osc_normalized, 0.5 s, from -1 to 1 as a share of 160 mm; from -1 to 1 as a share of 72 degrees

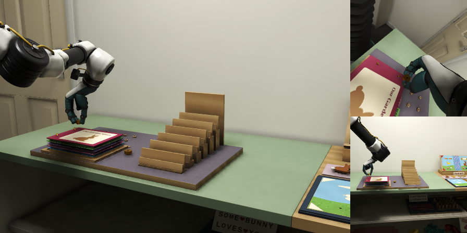R 388 -385 96, 0 0 -100, 30 96 0, 15, tips 15 28 124, 24 58 125, 6 58 125, -10 42 56, -22 41 51. Base. Camera -793 -989 400, 95 21 -23, 21 -98 -1

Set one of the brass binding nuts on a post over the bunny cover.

[-0.081, 0.032, -0.030, 0.000, 0.000, 0.000, 0.99, 0.000, 0.000, 0.000, 0.000, 0.000, 0.000, 0.000, 0.000, 0.000, 0.000, 0.000, 0.000, 0.000, 0.000, 0.000, 0.000, 0.000, 0.000]
